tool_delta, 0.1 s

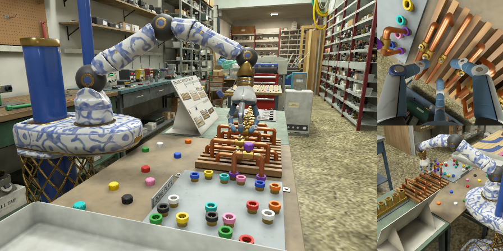R 185 239 895, -8 96 -26, 30 27 91, 48, tips 0 -32 147, 28 16 146, -28 16 146. Base. Camera 338, 0 24 97, 100 1 0

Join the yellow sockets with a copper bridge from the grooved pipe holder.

R501506506501500499499t500500500i500500500m500500500 B500500500
